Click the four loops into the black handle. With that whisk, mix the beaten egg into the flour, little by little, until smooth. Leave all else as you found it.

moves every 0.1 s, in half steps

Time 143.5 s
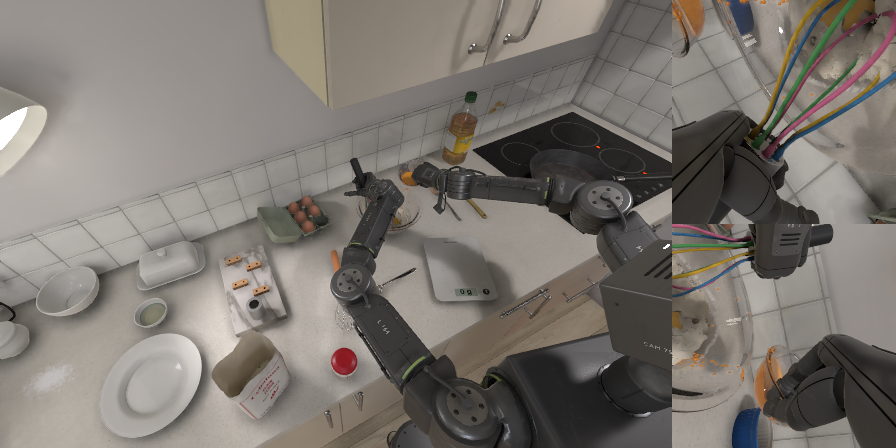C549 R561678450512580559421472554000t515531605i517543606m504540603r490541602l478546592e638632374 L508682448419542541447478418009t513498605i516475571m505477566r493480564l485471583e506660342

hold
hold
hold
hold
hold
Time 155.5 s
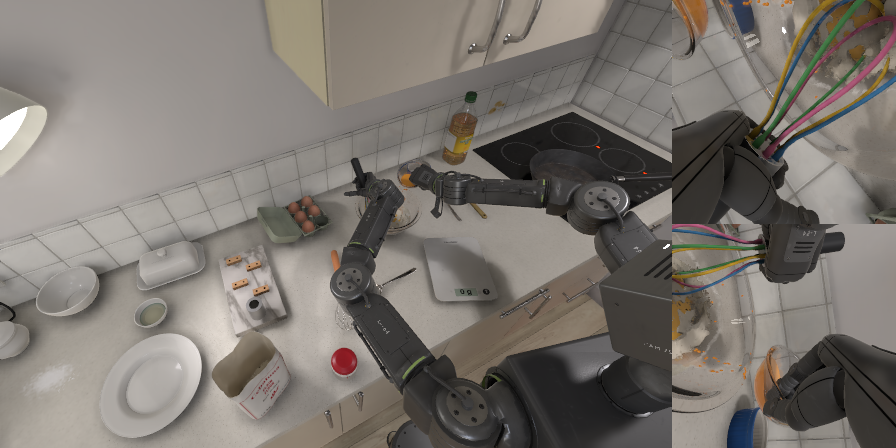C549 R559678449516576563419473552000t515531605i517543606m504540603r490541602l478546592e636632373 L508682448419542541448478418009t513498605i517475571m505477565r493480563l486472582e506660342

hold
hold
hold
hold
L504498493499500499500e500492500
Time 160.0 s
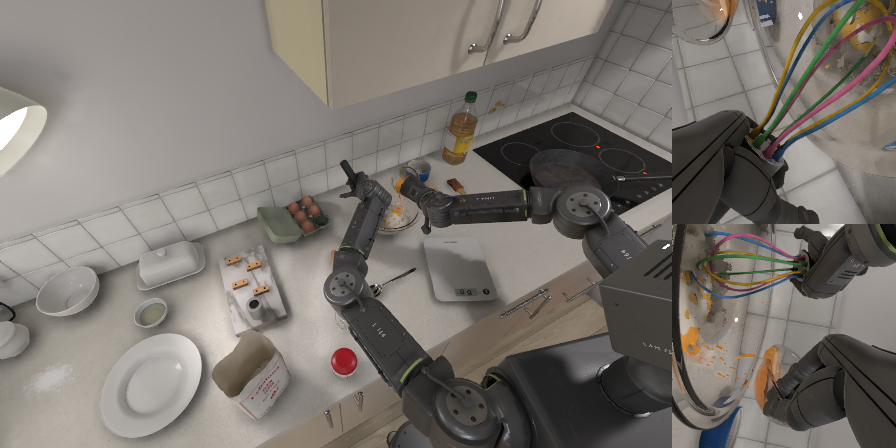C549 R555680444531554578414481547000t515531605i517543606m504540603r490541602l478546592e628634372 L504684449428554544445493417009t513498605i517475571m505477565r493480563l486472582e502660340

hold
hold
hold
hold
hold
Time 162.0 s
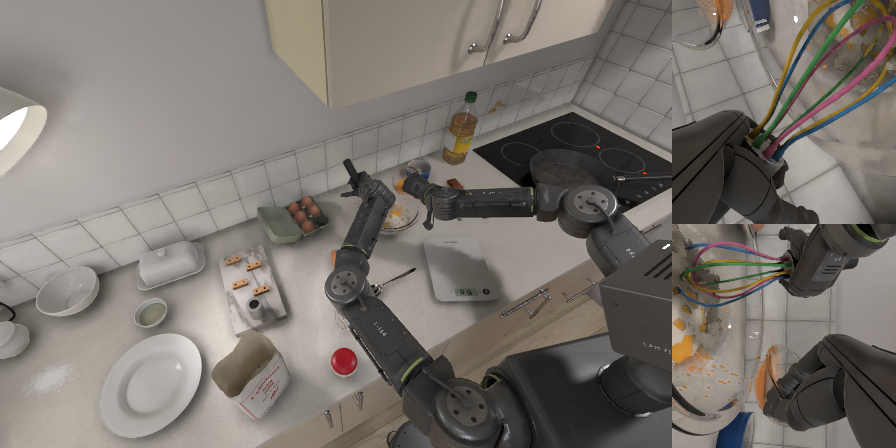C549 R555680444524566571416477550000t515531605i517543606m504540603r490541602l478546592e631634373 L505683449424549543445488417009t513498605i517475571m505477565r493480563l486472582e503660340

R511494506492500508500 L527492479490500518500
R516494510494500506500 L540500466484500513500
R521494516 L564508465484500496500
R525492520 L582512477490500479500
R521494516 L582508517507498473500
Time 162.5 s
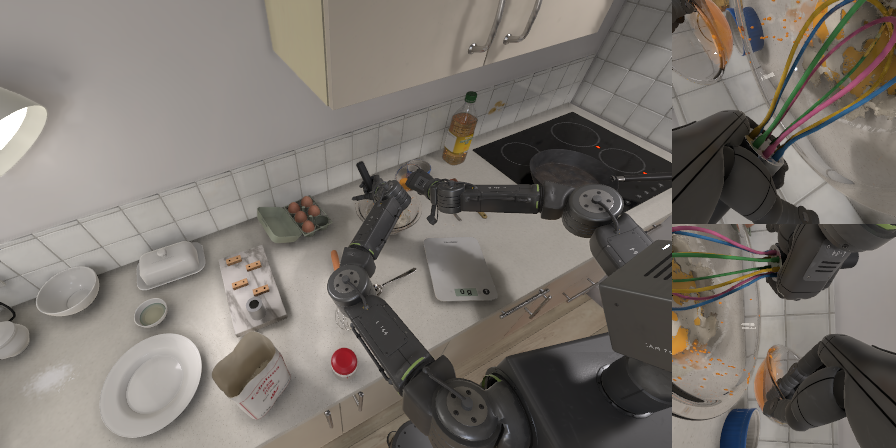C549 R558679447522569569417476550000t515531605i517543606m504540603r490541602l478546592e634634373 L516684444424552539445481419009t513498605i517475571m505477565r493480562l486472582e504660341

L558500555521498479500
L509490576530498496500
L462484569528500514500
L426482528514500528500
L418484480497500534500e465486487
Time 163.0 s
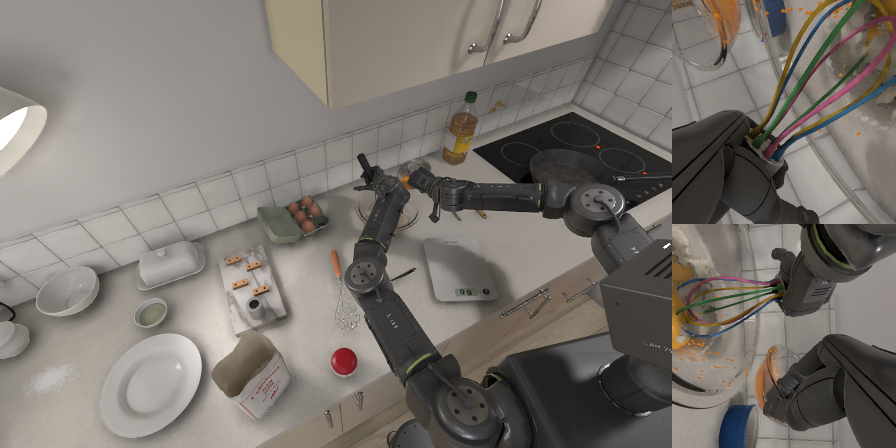C549 R559679448522569569417476551000t515531605i517543606m504540603r490541602l478546592e635635374 L515682456424546545446493416009t513498605i517475571m505477565r493480562l486472582e513660346

L445490436479500524500
L487500414469500506500
L540510426472500486500
L575518459484500470500
L579514514504500470500
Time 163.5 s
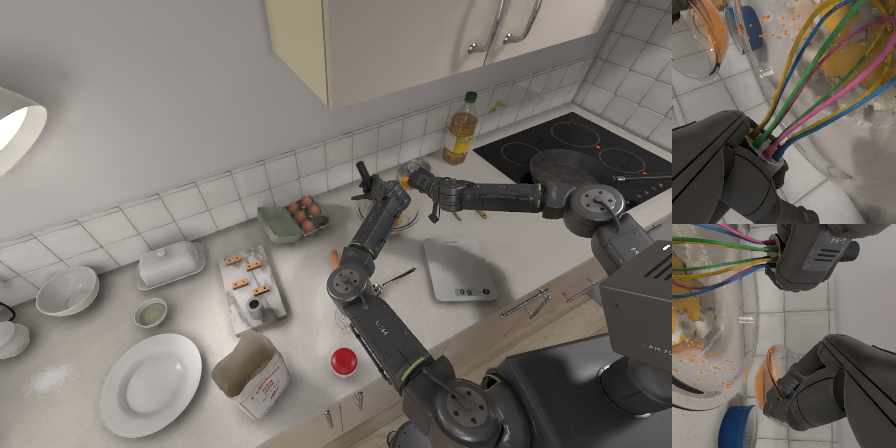C549 R559679447522569569417476551000t515531605i517543606m504540603r490541602l478546592e635635374 L513683444422549539446480419009t513498605i517475571m505477565r493480562l486472582e504659341

L559504557521498476500
R501498499 L511492574527498496500
L467484561525500514500
L439482521511500525500
L436486482497500525500
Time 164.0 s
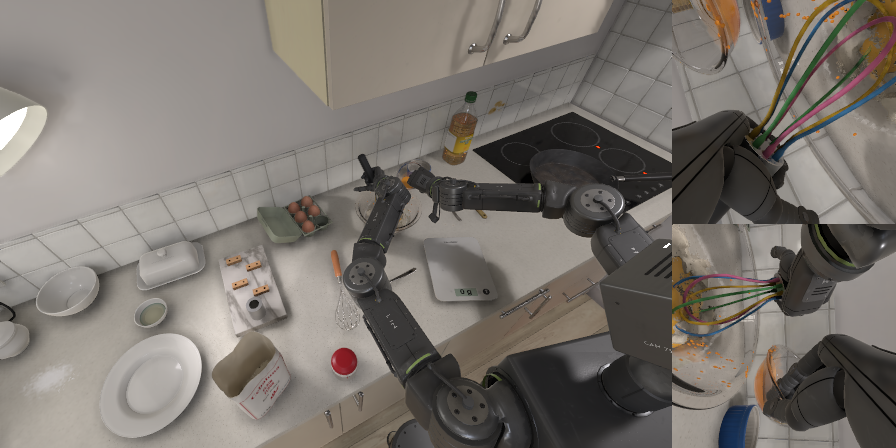C549 R559679448522569569417476551000t515531605i517543606m504540603r490541602l478546592e635635374 L516683455424546545446492416009t513498605i517475571m505477565r493480562l486472582e513660345

L462496451484500516500
L496508442480500503500e463494483
L528514455484500490500
L545514477492500483500
L550508507503500480500
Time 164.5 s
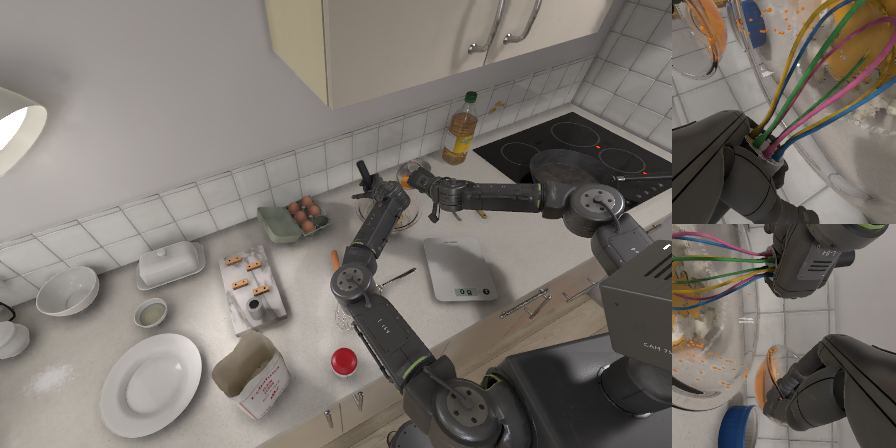C549 R559679448522569569417476551000t515531605i517543606m504540603r490541602l478546592e635635374 L515684447423549541445484418009t513498605i517475571m505477565r493480562l486472582e506660342

L541500533511500483500
L511488548518500496500
L477480551521500510500
L446476523511500523500
L432480486497500528500
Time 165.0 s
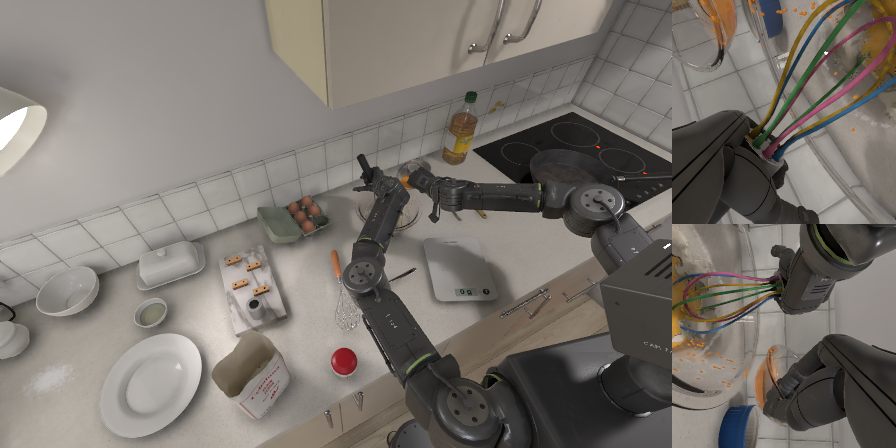C549 R559679448522569569417476551000t515531605i517543606m504540603r490541602l478546592e635635374 L513682455422543545446490416009t513498605i517475571m505477565r493480562l486472582e512660345

L450488442480500520500
L487500419470500504500
L540510429473500484500
L576516460484498470500
L582512514506498469500
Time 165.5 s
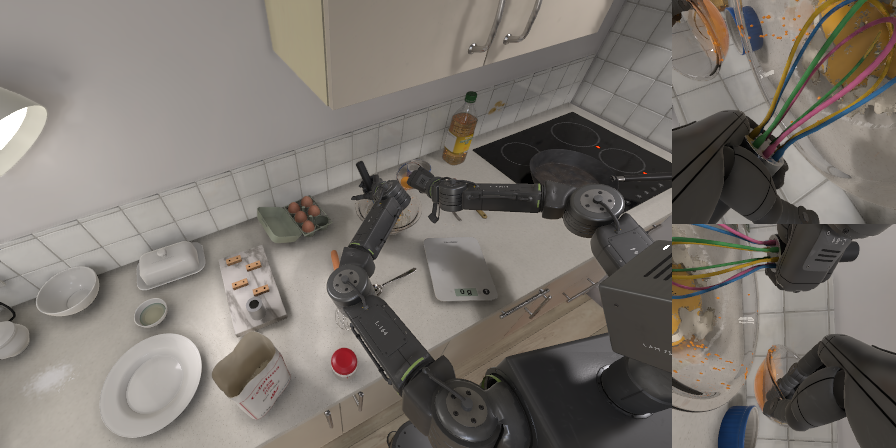C549 R559679448522569569417476551000t515531605i517543606m504540603r490541602l478546592e635635374 L515683444424552539445481419009t513498605i517475571m505477565r493480562l486472582e504659341

L562502557523498477500
L511492576530498496500
L465484569528500514500
L429482528514500528500e506486506
L418484483497500534500
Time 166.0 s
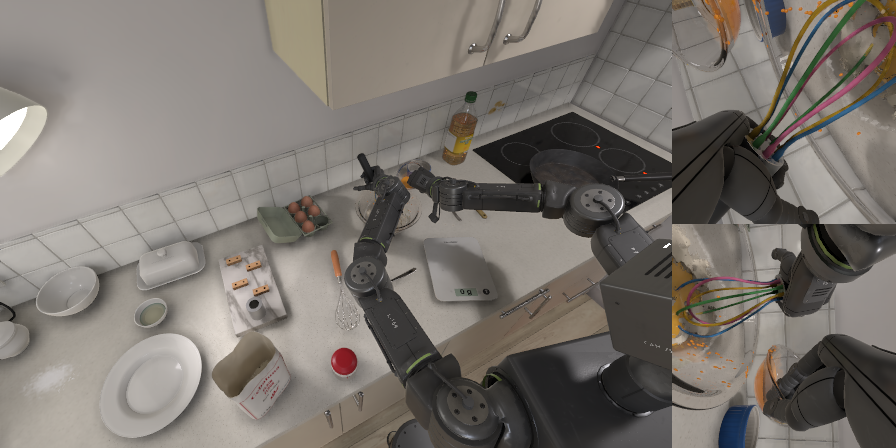C549 R559679448522569569417476551000t515531605i517543606m504540603r490541602l478546592e635635374 L515682456424546546446493416009t513498605i517475571m505477565r493480562l486472582e513660346

L439490451483500525500
L469500438479500513500
L493504451482500504500
hold
L504500487
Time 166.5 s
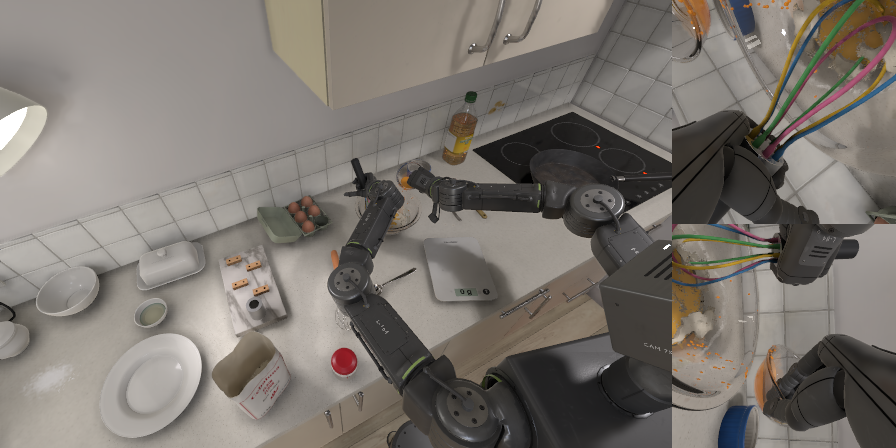C549 R559679448522569569417476551000t515531605i517543606m504540603r490541602l478546592e635635374 L508682447419542541447478418009t513498605i517475571m505477565r493480562l486472582e504658341

hold
hold
hold
hold
hold
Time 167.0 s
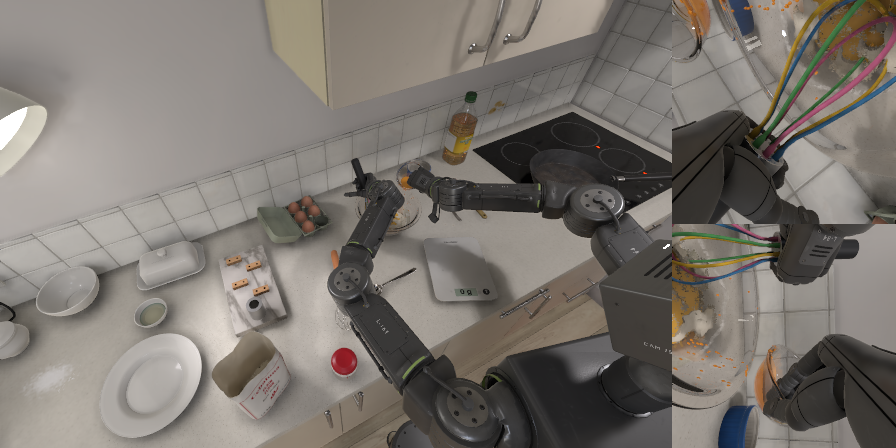C549 R559679448522569569417476551000t515531605i517543606m504540603r490541602l478546592e635635374 L508682447419542541447478418009t513498605i517475571m505477565r493480562l486472582e504658341

hold
hold
hold
hold
hold
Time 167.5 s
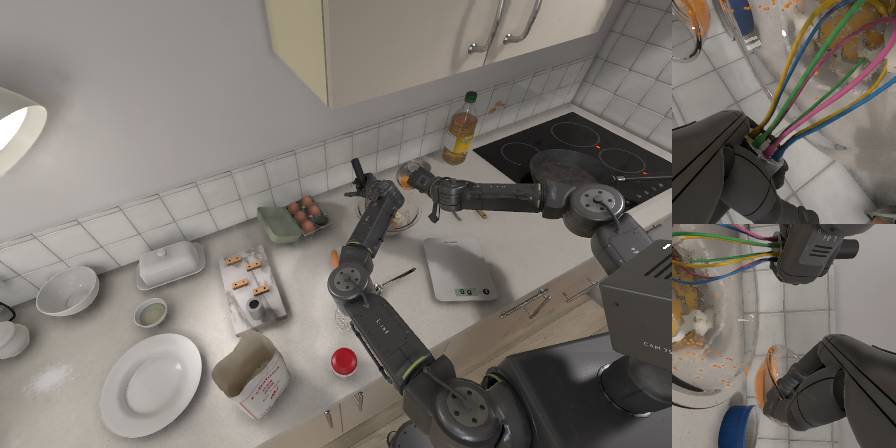C549 R559679448522569569417476551000t515531605i517543606m504540603r490541602l478546592e635635374 L508682447419542541447478418009t513498605i517475571m505477565r493480562l486472582e504658341

L521502482494500492500
L542506472490500484500
L572508484496498473500
L586506516507498467500
L558498558524498479500
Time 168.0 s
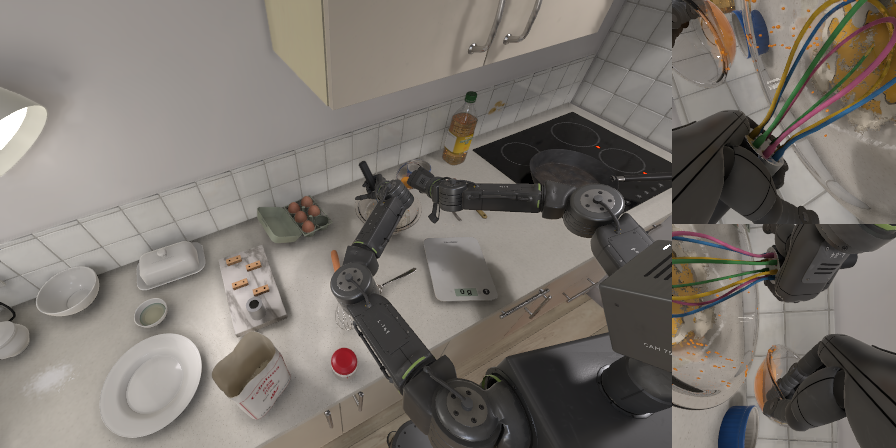C549 R559679448522569569417476551000t515531605i517543606m504540603r490541602l478546592e635635374 L518684446425553540445485418009t513498605i517475571m505477565r493480562l486472582e506660342

L509490582534500497500
L451484555523500520500
L418480506504502533500
L435486446483502525500e442482476
L480496412469500508500e438486469
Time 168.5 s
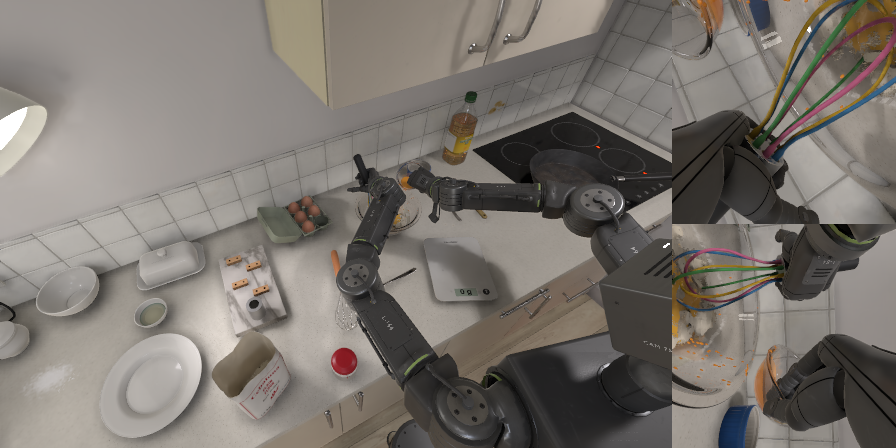C549 R559679448522569569417476551000t515531605i517543606m504540603r490541602l478546592e635635374 L510681451420542543447484417009t513498605i517475571m505477565r493480562l486472582e509659344

L542510429475500483500e472496486
L583516473489500469500
L574510537513498473500
L533500578530498487500
L469486568527498513500
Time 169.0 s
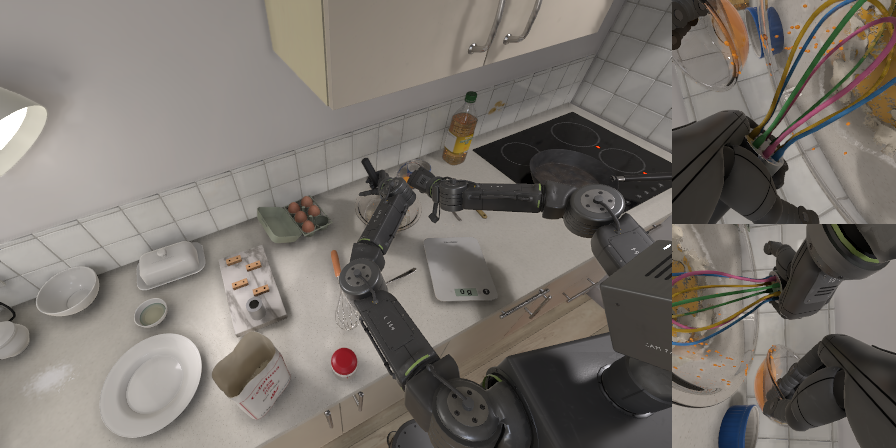C549 R559679448522569569417476551000t515531605i517543606m504540603r490541602l478546592e635635374 L519683453426551543445492417009t513498605i517475571m505477565r493480562l486472582e510660344

R500498494 L424478531516500530500
R492498486503500497500 L422482482497502531500
R484500479506500497500 L439492451486500520500
R479502473510500490500 L459504451487500490500
R476504473513500487500 L465512465496500467500
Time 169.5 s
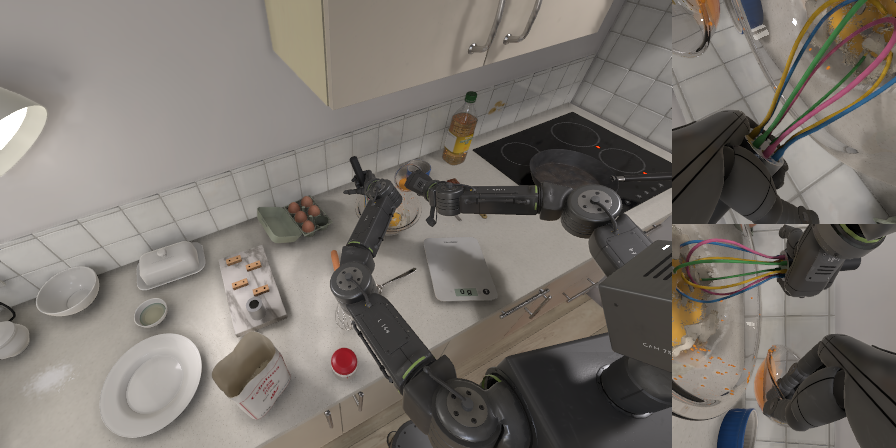C549 R557679446523567570417476550000t515531605i517543606m504540603r490541602l478546592e634635373 L507681450420542543447484417009t513498605i517475571m505477565r493480562l486472582e506659342

R482504479516500484500 L473512482501500465500
R487502484517500486500
R494500489517500486500 L496500496
R500500492516500484500
R500500494516500484500e477500494
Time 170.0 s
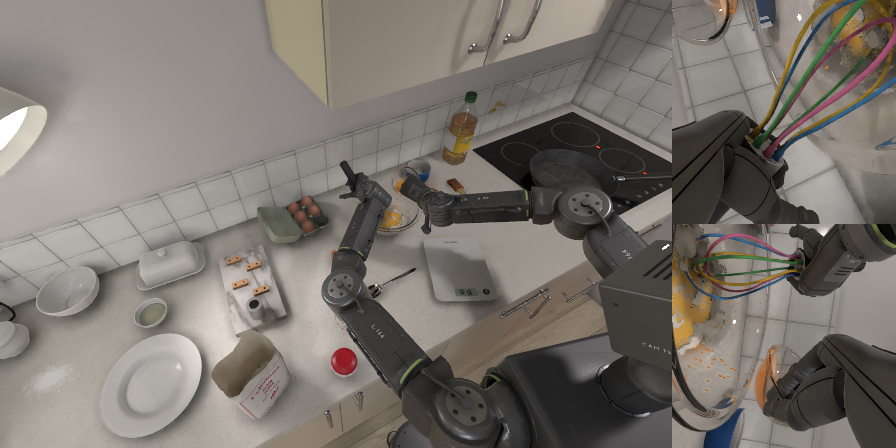C549 R554680443530556577414480548000t515531605i517543606m504540603r490541602l478546592e629635373 L504684448428554543445493417009t513498605i517475571m505477565r493480562l486472582e501660339

R499498493516500484500
R497498494516500484500
R500496494514500486500e484512499
R500498494514500486500
R501498496513500490500e492518500
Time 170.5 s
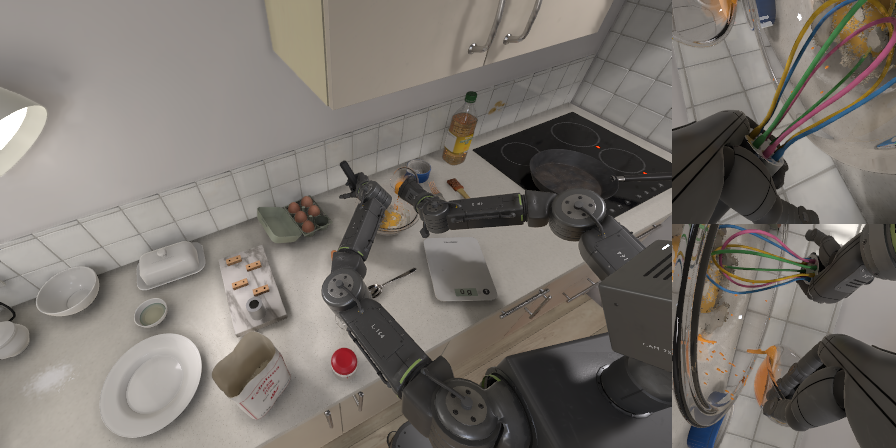C549 R554679443536544583412485546000t515531605i517543606m504540603r490541602l478546592e626636372 L504684448428554543445493417009t513498605i517475571m505477565r493480562l486472582e501660339

R501498496510500493500
hold
R503498497501500499500
hold
hold
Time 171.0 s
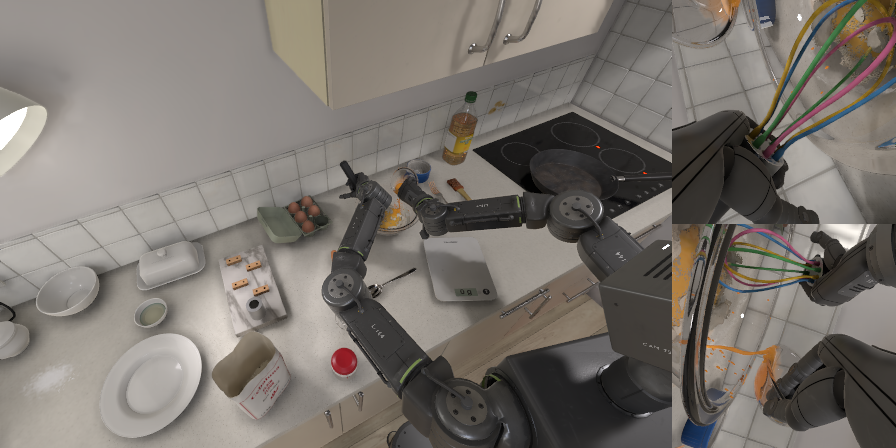C549 R554679442537540584412486545000t515531605i517543606m504540603r490541602l478546592e625637372 L504684448428554543445493417009t513498605i517475571m505477565r493480562l486472582e501660339

hold
hold
hold
hold
hold
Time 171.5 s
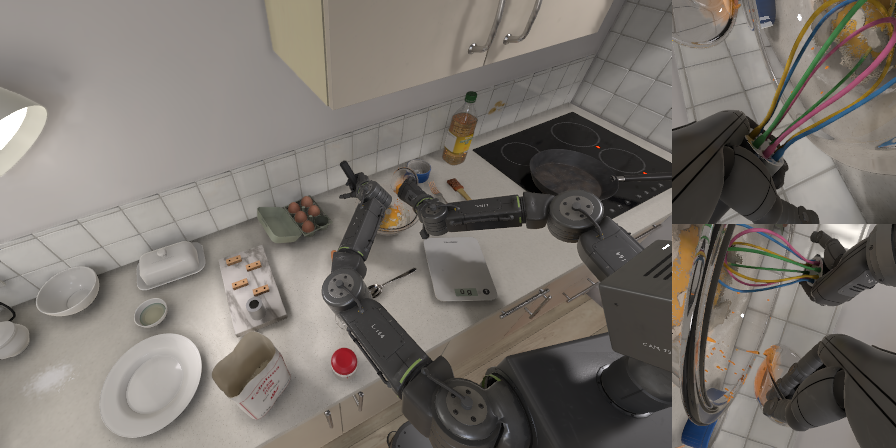C549 R554679443537541584412486545000t515531605i517543606m504540603r490541602l478546592e625637372 L504684448428554543445493417009t513498605i517475571m505477565r493480562l486472582e501660339

hold
hold
hold
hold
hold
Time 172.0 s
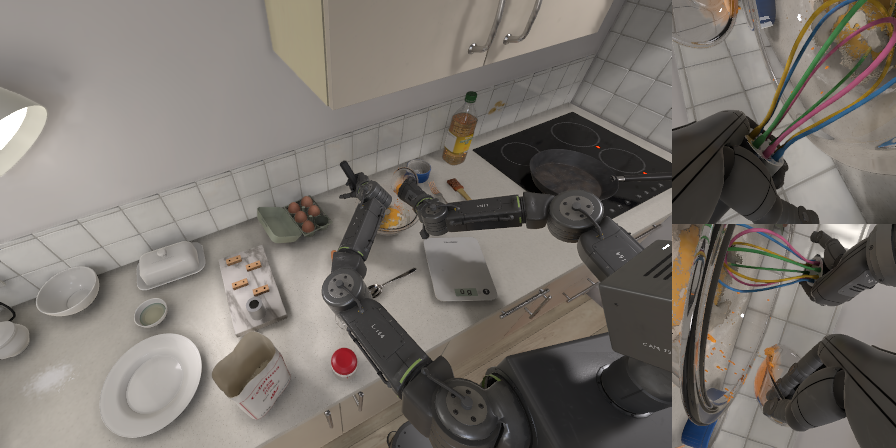C549 R554679443537541584412486545000t515531605i517543606m504540603r490541602l478546592e625637372 L504684448428554543445493417009t513498605i517475571m505477565r493480562l486472582e501660339

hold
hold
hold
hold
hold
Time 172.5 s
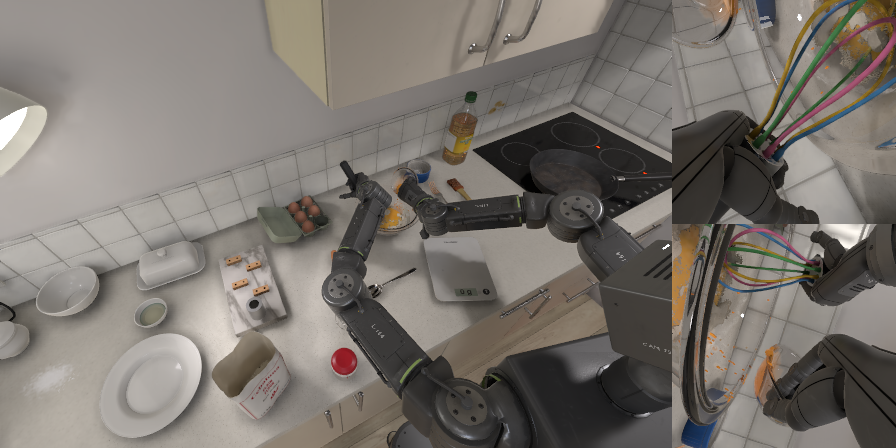C549 R554679443537541584412486545000t515531605i517543606m504540603r490541602l478546592e625637372 L504684448428554543445493417009t513498605i517475571m505477565r493480562l486472582e501660339

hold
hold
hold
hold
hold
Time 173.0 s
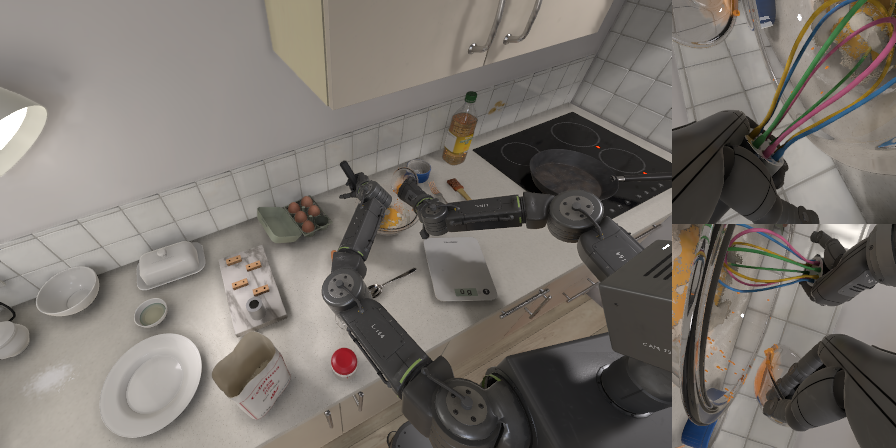C549 R554679443537541584412486545000t515531605i517543606m504540603r490541602l478546592e625637372 L504684448428554543445493417009t513498605i517475571m505477565r493480562l486472582e501660339

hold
R504498499494500506500
R506498500487500513500 L503496497
R507496501480500520500 L508492497499500507500
R508496503477500525500 L513488499497500514500
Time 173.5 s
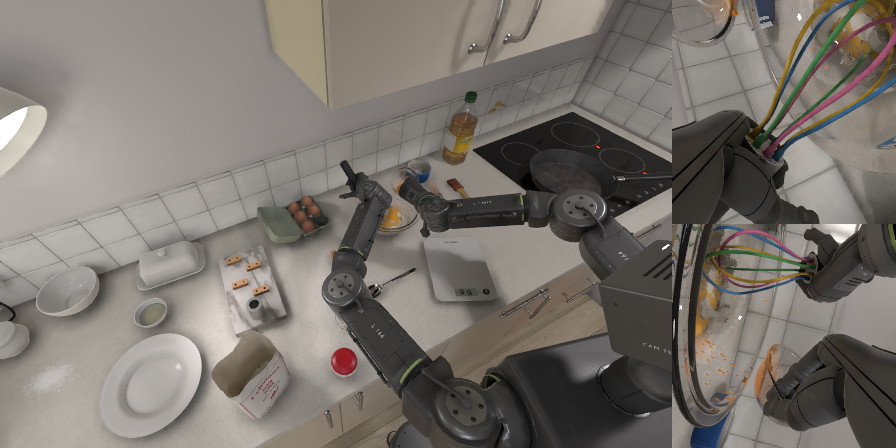C549 R554680443534549580413483546000t515531605i517543606m504540603r490541602l478546592e627637372 L504683448427553543445491417009t513498605i517475571m505477565r493480562l486472582e502660339

R507496501482500521500 L518486499496500518500
R510496504487500516500 L520486497496500521500
R514494508 L528492483490500518500e511484511
R523494517496500504500 L541500467484500513500e506488506
R528494523497500503500 L564508465484500496500
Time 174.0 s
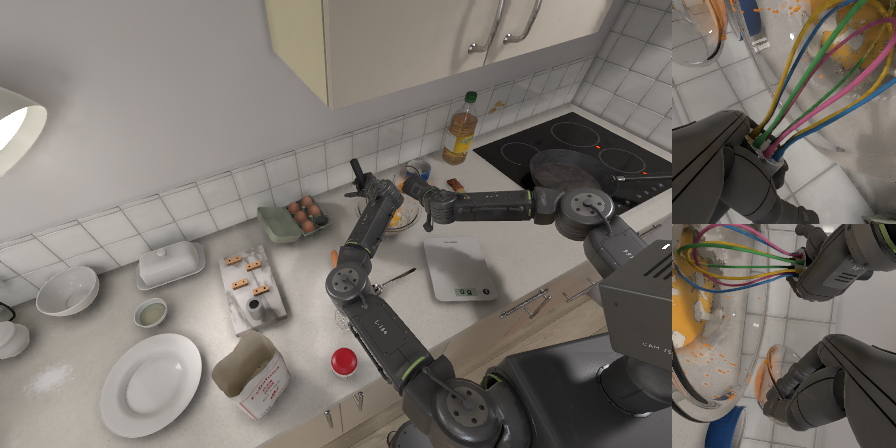C549 R556679445529558576415480548000t515531605i517543606m504540603r490541602l478546592e631637373 L509682446421546540447480418009t513498605i517475571m505477565r493480562l486472582e503658341

R530492524 L582514477490500479500
R523494517 L582508517506500472500
R516496510 L559500557523498477500
L511490576530498496500
L463484571530500516500
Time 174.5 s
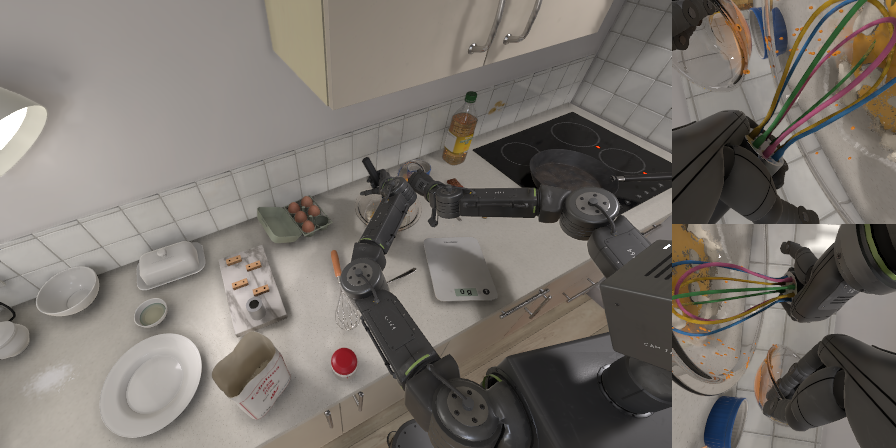C549 R560679448529559576415479548000t515531605i517543606m504540603r490541602l478546592e634637374 L520683453426552544446493416009t513498605i517475571m505477565r493480562l486472582e511660345

L426482528514500528500
L418484480496500533500
L445490436479500521500
L487500414469500506500e439488467
L540510426472500486500
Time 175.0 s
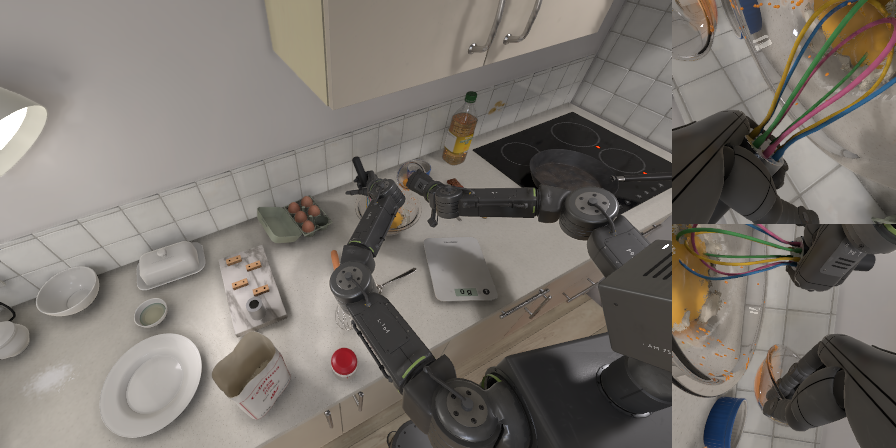C549 R559679448529559576415480548000t515531605i517543606m504540603r490541602l478546592e634637374 L509681447420544541447480418009t513498605i517475571m505477565r493480562l486472582e505658342

L575516459483500472500
L579512514504498470500
L559504557521498476500
L511494571530498496500
L467484561527500513500
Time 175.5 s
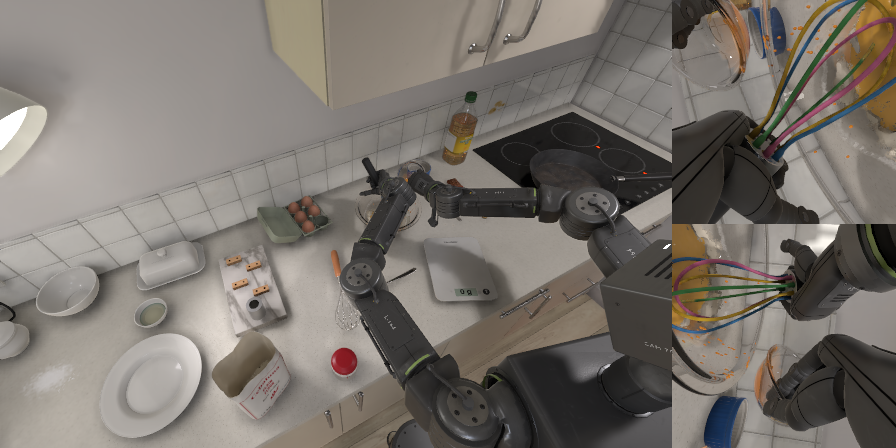C549 R560679448529559576415480548000t515531605i517543606m504540603r490541602l478546592e634637374 L520684451427553543445491417009t513498605i517475571m505477565r493480562l486472582e511659344

R500496497 L439482521511500525500
L436486482496500527500
L462498453484500516500
L496508442480500503500
L528514455483500489500
